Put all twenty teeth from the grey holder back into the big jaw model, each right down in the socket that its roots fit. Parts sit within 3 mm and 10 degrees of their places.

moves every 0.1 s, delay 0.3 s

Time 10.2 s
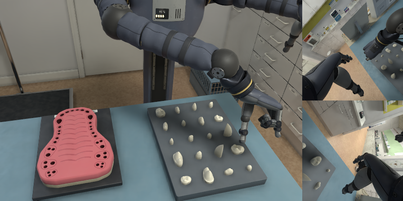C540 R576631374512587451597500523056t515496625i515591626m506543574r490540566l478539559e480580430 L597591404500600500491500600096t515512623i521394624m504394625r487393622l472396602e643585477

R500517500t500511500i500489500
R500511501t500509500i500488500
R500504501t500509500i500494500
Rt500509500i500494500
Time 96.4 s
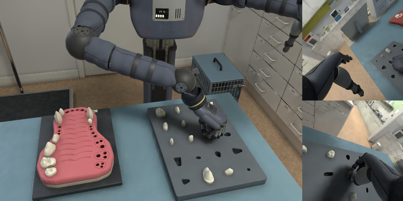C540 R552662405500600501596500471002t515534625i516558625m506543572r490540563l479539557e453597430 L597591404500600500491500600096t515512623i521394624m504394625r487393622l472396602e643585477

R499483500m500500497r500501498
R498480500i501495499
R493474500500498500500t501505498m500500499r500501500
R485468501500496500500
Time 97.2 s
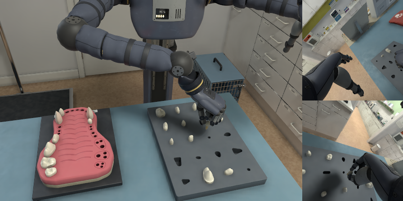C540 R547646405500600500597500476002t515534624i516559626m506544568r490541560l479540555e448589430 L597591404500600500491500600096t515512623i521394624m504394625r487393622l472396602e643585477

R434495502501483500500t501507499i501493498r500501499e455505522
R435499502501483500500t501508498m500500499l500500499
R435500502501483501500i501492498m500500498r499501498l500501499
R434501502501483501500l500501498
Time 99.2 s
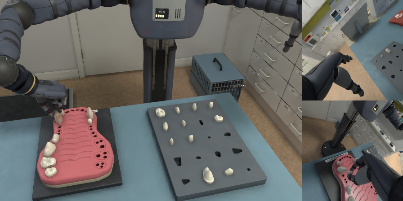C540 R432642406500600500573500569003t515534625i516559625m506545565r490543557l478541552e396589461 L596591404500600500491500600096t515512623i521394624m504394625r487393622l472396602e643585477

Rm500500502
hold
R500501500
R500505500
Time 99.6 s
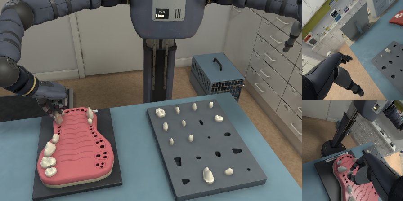C540 R432642406500600500573500569002t515534625i516559626m506544567r490542559l479540554e396590461 L596591404500600500491500600096t515512623i521394624m504394625r487393622l472396602e643585477

R499510500
R499515500
R500518500
R500517500
R500515500e501502499
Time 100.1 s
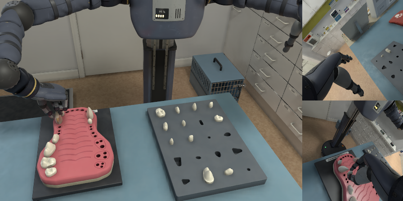C540 R431644406500600500573500569002t515534625i516559626m506544568r490542560l479540554e397590461 L597591404500600500491500600096t515512623i521394624m504394625r487393622l472396602e643585477

R500512500e501501499
R500509500e501502499
R500507501
R500504501
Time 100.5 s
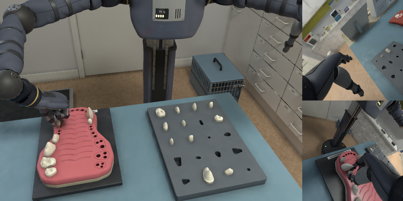C540 R431652406500600500573500569002t515534625i516559626m506544568r490542560l479540554e397593460 L596591404500600500491500600096t515512623i521394624m504394625r487393622l472396602e643585477

R500503500
hold
Rt501506498r500500501
Rt501507498i501493498
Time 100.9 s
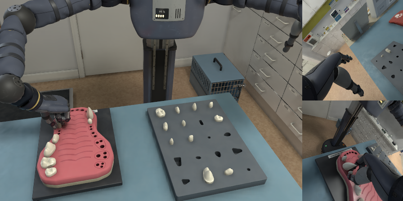C540 R431654406500600500573500569003t516534625i516559626m506544568r490542560l479540554e398593460 L597591404500600500491500600096t515512623i521394624m504394625r487393622l472396602e643585477

Rt501505498i501495498m500500499r500500499
R500502500t500502500i500498500m500500499r500500499
R500501500t500499500i500501500m500500501
R500500500t500498500i500503500m500500501
R500498500t500497500i499504500
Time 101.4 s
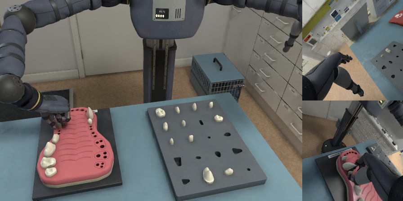C540 R431654406500600500573500569003t516534625i516559626m506544568r490542560l479540554e398593460 L597591404500600500491500600096t515512623i521394624m504394625r487393622l472396602e643585477

R500492500t500495500i499505500
R502486500t500489500i499511500m500500502r500500502l500500502
R511486496500501500500t500490500i500511500m500499504r500498503l500500503
R524488491499504499500i500507500r500498503
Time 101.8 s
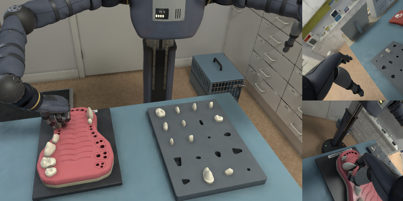C540 R431654406500600500573500569006t516532625i516561626m506544568r490542560l479540554e397593460 L596591404500600500491500600096t515512623i521394624m504394625r487393622l472396602e643585477

R540492485498506498500m500500503r500499503
R551495481497508498500m500500502r500501503l500500502e515500482
R557498480497509498500m500500502r500500502e518502481
R558499479496509497500r500500502e520503480
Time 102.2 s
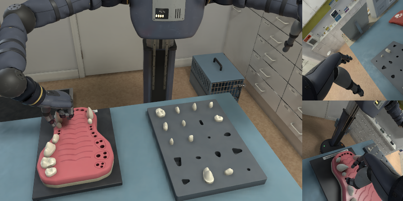C540 R439648403501600499575500566022t515521625i515573626m506543572r491540563l479540557e400592457 L596591404500600500491500600096t515512623i521394624m504394625r487393622l472396602e643585477

R559500479496509497500l500499501e523503479
R559499479496510498500e525503479
R559500479496510498500e527504480
R558500479496509498500e530503480
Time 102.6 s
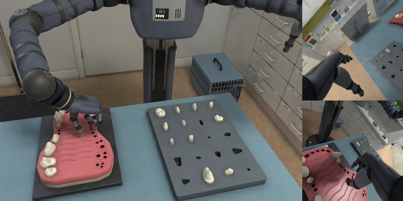C540 R461647395503600495582500557023t515520625i515573626m507543574r491540565l479540559e407593450 L597591404500600500491500600096t515512623i521394624m504394625r487393622l472396602e643585477

R559500478496509498500e533503481
R559501478495510498500e535502481
R559501479495510498500e537502483
R558500478495510498500e540500484
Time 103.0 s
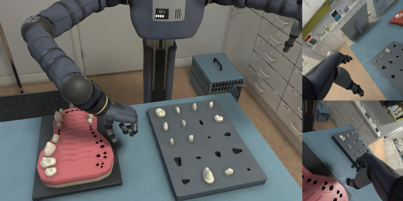C540 R487647386505599489590500544023t515520625i515573626m507543574r491540566l478539560e420594441 L596591404500600500491500600096t515512623i521394624m504394625r487393622l472396602e643585477

R558500478495509499500e545498485
R557501479495509499500e548499487
R552502481496509499500e546499491
R545502484496507499500
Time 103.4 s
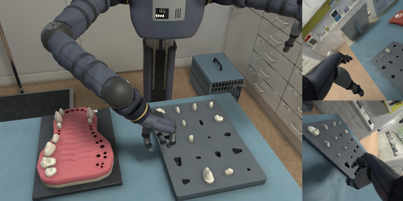C540 R517647376505598482596500529023t515520625i515573626m507543574r491540566l478539560e442594431 L596591404500600500491500600096t515512623i521394624m504394625r487393622l472396602e643585477

R535502487496506500500
R526503490497505500500
R514506494
R506507497
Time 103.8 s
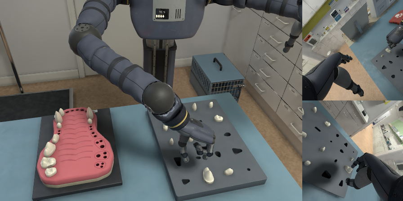C540 R539648368504597477598500518023t515520625i515573626m507543574r491540566l478539560e462594429 L597591404500600500491500600096t515512623i521394624m504394625r487393622l472396602e643586477

hold
R500501500
hold
hold
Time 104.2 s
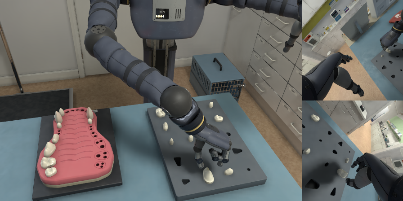C540 R545650366503597475599501514023t515520625i515573626m507543574r491540566l478539560e467595429 L597591404500600500491500600096t515512623i521394624m504394625r487393622l472396602e643585477

R500505500t500501500
R500510499499501499500
R500515499
R499518499
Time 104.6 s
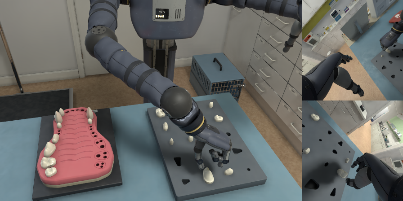C540 R545650366503597475599500515023t515520625i515573626m507543574r491540566l478539560e467596429 L597591404500600500491500600096t515512623i521394624m504394625r487393622l472396602e643585477

R500518500
R500515500
R500511500
R500507500
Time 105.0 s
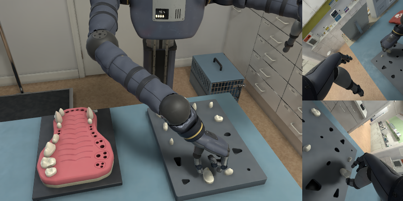C540 R545657366504597474599500514022t516521625i515573626m507543574r491540566l478539560e468599430 L596591404500600500491500600096t515512623i521394624m504394625r487393622l472396602e643586477

R500504500
hold
hold
Rt500500499
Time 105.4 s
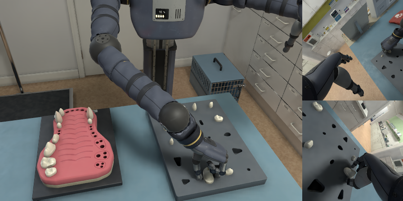C540 R545662366504596474599500514022t515521625i515573626m507543574r491540566l478539560e469602431 L597591404500600500491500600096t515512623i521394624m504394625r487393622l472396602e643585477

hold
Rt500501499
Rt500504500i500495500
R499501501
Ri500494500
Rt500503500i500494499
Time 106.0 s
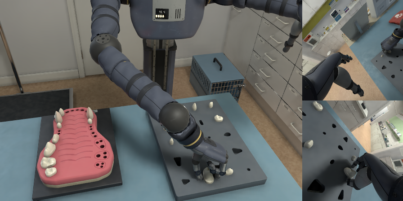C540 R545662366504596474599499514021t515522624i515572626m507543574r491540566l478539560e469602431 L597591404500600500491500600096t515512623i521394624m504394625r487393622l472396602e643586477

Rt500503500i500493499
Rt500504500i500494500
R500500500t499500500i500499500
Rt501504499i501496499m500500499r499500499l500500499
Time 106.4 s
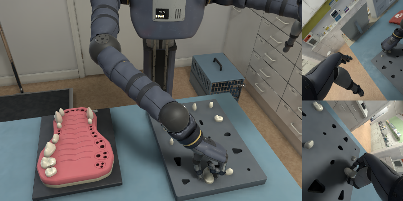C540 R545662366504596474599500514014t515526624i515565625m507543574r491540566l478539560e469602431 L597591404500600500491500600096t515512623i521394624m504394625r487393622l472396602e643586477

Rt501507498i501494498m500500497r500500497l501500497
R500499500t501506499i501495499r500500497
R500497500t500504499i500496499m500500497r500500497l501500497
R500493500m500500497r500500497
R500488500r500501498l500501498e498490497
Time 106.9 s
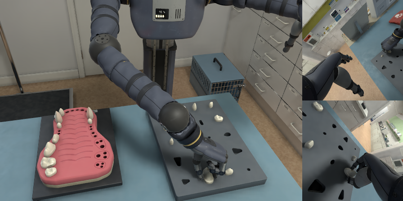C540 R545662366504596474599500514012t515527624i515564625m507543572r490540564l479539558e469602431 L597591404500600500491500600096t515512623i521394624m504394625r487393622l472396602e643586477

R500483500m500500498
R498480501500501500500
R492477503501507501500
R485476504500515501500
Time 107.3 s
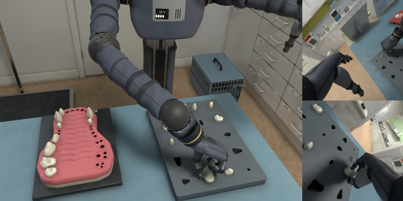C540 R545659366504596474599500514013t515527624i515564625m507543569r490540561l479539555e468600430 L597591404500600500491500600096t515512623i521394624m504394625r487393622l472396602e643585477

R477480507500523500500
R472485510500528499500e459469501
R470489511501530499500t500505499i501495498r499501499e464469504
R470493511501531500500t500506499i501494498m500501499e469483506
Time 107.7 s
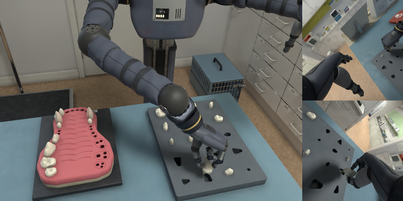C540 R540648367498596474600501498013t515527624i515564625m507543568r490541561l479540555e455591429 L597591404500600500491500600096t515512623i521394624m504394625r487393622l472396602e643585477

R470495511501533500500t500507499i501493499m500501498r500501498l500501499
R468496510501535500500r500501498l500501498
R465497510500536500500m500500498r500501498
R464499510500537500500i501493498
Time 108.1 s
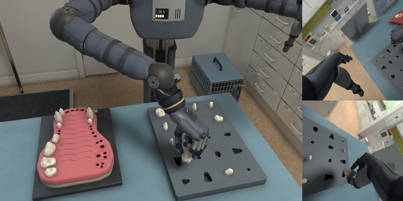C540 R528644371489596476591500459013t515526624i515564625m507544568r490541560l479540555e443582430 L596591404500600500491500600096t515512623i521394624m504394625r487393622l472396602e643585477

R464499510500537500500
R465500510500537500500e495497502
R465500510501537501500e498496501
R464500510501537501500e500500500
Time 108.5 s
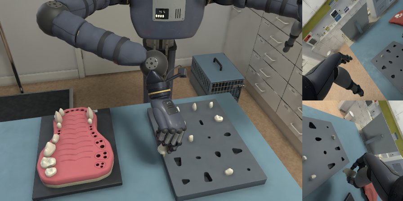C540 R510643376478597487551500414013t515527624i515563625m507544565r490542558l478541553e434580433 L596591404500600500491500600096t515512623i521394624m504394625r487393622l472396602e643585477

R464500510501537501500e500500500
R464501511501537501500e500500500
R463501511501537501500e498497501
R463502510501536501500e498499501
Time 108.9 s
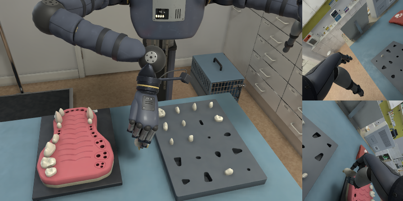C540 R494643381475597500498499400013t515526624i515563625m507544565r490542558l478541553e432579434 L597591404500600500491500600096t515512623i521394624m504394625r487393622l472396602e643585477

R465502510501535500500
R468503510501532500500
R473503508502526501500e498497501
R479503506502521501500e501491500
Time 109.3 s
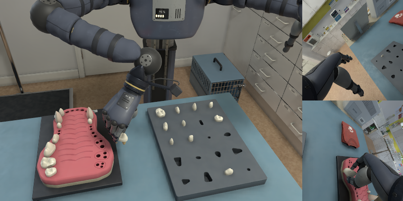C540 R478643385479597513446499416013t515526624i515563625m507544565r490542558l478541553e430579435 L597591404500600500491500600096t515512623i521394624m504394625r487393622l472396602e643586477

R487503504501514500500e501492500
R494507503500507500500t501506499i501496499e502498499
R498507501t500505499i500497499m500500501r500500501l500500501e500502500
Rm500500502l500499501
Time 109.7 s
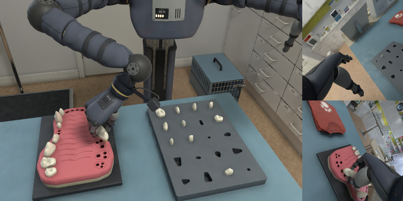C540 R468644388484597520420500439013t515526624i515563625m507544565r490542558l478541553e429578435 L596591404500600500491500600096t515512623i521394624m504394625r487393622l472396602e643585477

R499501500r500499502
Rt501504499l501499501
hold
hold
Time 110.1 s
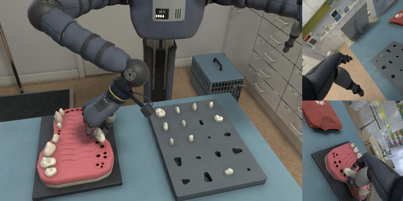C540 R466647389486597521417500444013t515527624i515564625m507544566r490542559l478541554e429578435 L597591404500600500491500600096t515512623i521394624m504394625r487393622l472396602e643585477

R500502500500502499500
R500504499500503497500
R500506499500503497500
R499508500
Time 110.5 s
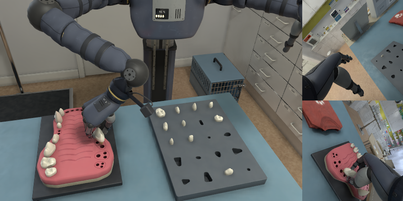C540 R466647389486597521417500445013t516527624i515564625m507544567r490541560l479540554e429578435 L597591404500600500491500600096t515512623i521394624m504394625r487393622l472396602e643585477

R500509500
R500510500
R500509500
R500507500
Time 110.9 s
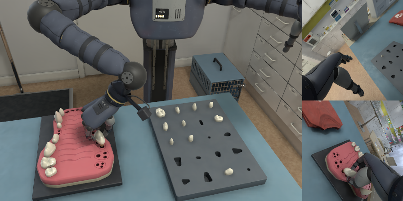C540 R466650389490597522415503448013t516527624i515564625m507544567r490541560l479540554e429580435 L596591404500600500491500600096t515512623i521394624m504394625r487393622l472396602e643585477

R500505501
R500503501
hold
hold
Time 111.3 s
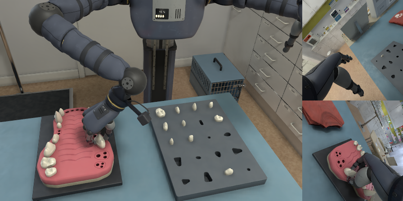C540 R466654389489597522415503448013t516527624i515564625m507544567r490541560l479540554e429582435 L597591404500600500491500600096t515512623i521394624m504394625r487393622l472396602e643585477

Rt500502500i501498500
R500500500t500499500i500499500
R500499500t500498500i500502500
R500497500t500497500i500503500
R500494500t500496500i500504500
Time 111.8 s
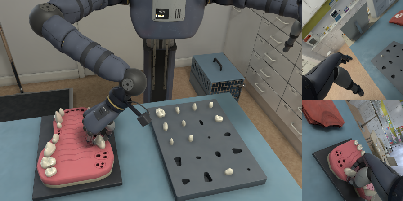C540 R466654389489597522415502448013t516526624i515565625m507544567r490541560l479540554e429582435 L597591404500600500491500600096t515512623i521394624m504394625r487393622l472396602e643585477

R500490500t500495500i500507500m500500502r500500501l500500501
R500485501t500497500m500499503r500499503l500499502
R502483501499499500500m499499505r500499504l500499503
R512484502499494499500m499500505r500499503
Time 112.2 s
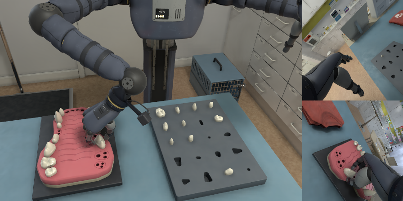C540 R466653389490597522415503448018t515523624i515568625m507544567r490541560l479540554e429582435 L597591404500600500491500600096t515512623i521394624m504394625r487393622l472396602e643586477

R524487504498488499500r500500502l500500502e506489498
R540490507497479498500m500500502r500500502e511488496
R552493509496472497500l500500502
R558496510496470496500
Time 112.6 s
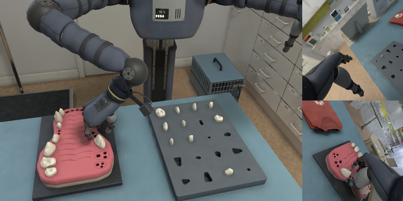C540 R468646389489597521417503444023t515520624i515573625m506543572r490540564l479539557e428579435 L596591404500600500491500600096t515512623i521394624m504394625r487393622l472396602e643585477

R559498511496469495500
R558500511497468495500e518498494
R558501510498468494500e517497495
R557504510498469494500e517502495
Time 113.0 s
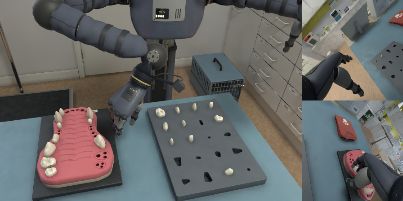C540 R489643393487599510444502417023t515520624i515574625m506543574r490540566l478539559e435575433 L597591404500600500491500600096t515512623i521394624m504394625r487393622l472396602e643585477

R555507510498470494500e518508495
R548509508499474494500e514510496
R540512506500479495500e512509497
R529514503500484496500
